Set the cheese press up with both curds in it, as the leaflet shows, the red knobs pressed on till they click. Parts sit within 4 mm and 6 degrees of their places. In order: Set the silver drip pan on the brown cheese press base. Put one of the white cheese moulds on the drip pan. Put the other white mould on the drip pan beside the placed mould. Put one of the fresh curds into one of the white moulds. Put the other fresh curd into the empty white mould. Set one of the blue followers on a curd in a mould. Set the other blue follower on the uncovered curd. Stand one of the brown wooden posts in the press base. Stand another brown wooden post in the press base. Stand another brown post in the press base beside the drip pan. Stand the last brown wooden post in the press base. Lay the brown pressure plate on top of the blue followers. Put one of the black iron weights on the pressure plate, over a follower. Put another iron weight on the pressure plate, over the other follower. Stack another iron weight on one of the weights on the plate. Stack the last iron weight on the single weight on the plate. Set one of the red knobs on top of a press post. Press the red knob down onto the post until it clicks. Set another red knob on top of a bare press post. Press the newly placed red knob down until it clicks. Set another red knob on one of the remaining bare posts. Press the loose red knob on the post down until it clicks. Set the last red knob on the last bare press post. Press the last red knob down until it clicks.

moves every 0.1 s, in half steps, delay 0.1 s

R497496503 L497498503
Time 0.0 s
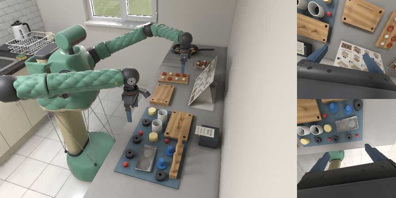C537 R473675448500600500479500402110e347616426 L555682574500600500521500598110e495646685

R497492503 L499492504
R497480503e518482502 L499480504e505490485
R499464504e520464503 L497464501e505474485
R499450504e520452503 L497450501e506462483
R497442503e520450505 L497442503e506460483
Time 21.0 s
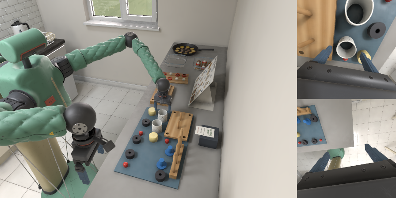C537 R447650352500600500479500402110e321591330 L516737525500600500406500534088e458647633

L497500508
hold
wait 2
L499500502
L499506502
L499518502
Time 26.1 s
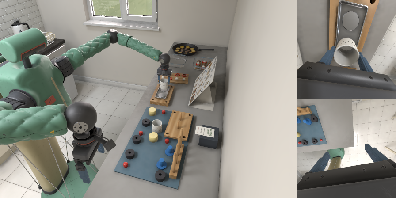C537 R448650352500600500479500402110e322591330 L525735612500600500406500534067e417655675

hold
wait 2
L497496497
L497496495
hold
hold
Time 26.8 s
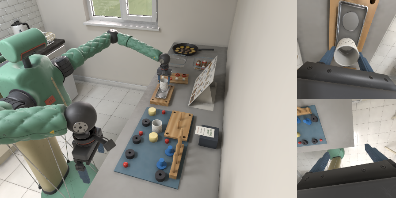C537 R448650352500600500479500402110e322591330 L525735611500600500406500534067e417655675

hold
L498500499
L496508499
L496520499
L498526499
L498520499
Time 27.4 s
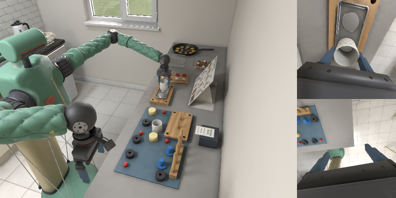C537 R448650352500600500479500402110e322591330 L525737611500600500406500534067e418656675

L498510499
L498504499
hold
hold
hold
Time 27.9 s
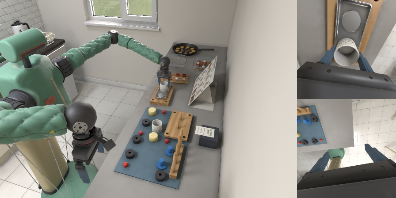C537 R447650352500600500479500402110e322591330 L525741611500600500406500534067e418657675

L496498499500500500513
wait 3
L498496499
hold
hold
L498494499
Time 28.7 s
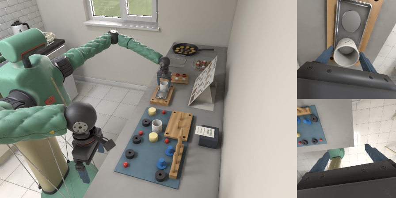C537 R448650352500600500479500402110e322591330 L525741611500600500406500534080e418657675

L498488499
L498476499
L496462499e511486491
L494452492
L494448479
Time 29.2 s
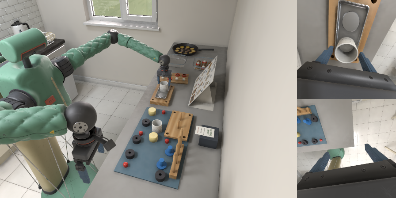C537 R448650352500600500479500402110e322591330 L525736611500600500406500534080e418656675

L489460450
L485474425
L483488406
L481494394e554482459
L479498387e558478454
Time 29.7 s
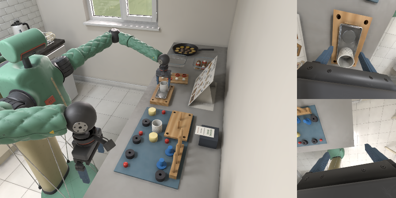C537 R448650352500600500479500402110e322591330 L522729594500600500406500534080e422653672

L477496387500500500503
L477498387
L479498387
L479498387e566484436
L480498390e565484433
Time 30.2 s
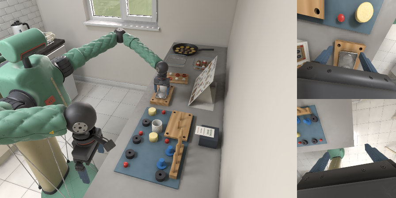C537 R448650352500600500479500402110e322591330 L517730565500600501406500534083e435649661

L480498390e564488431
L478500389e562490428
L478498389
L480498390
L478500389
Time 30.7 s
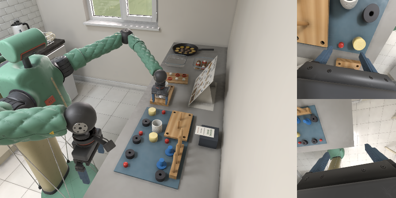C537 R448650352500600500479500402110e322591330 L512730536500600501406500534083e449645645

L480500392498500499503e557494412
L480500392e554490410
L480500396
L481510407
L486518423
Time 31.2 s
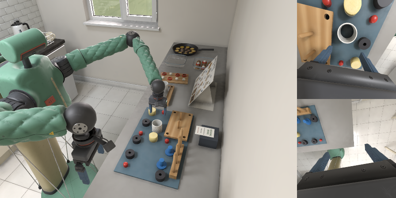C537 R447650352500600500479500402110e322591330 L507731508500600500406500534086e462642624

L492524455
L494528479
L497522497
L497510501
hold
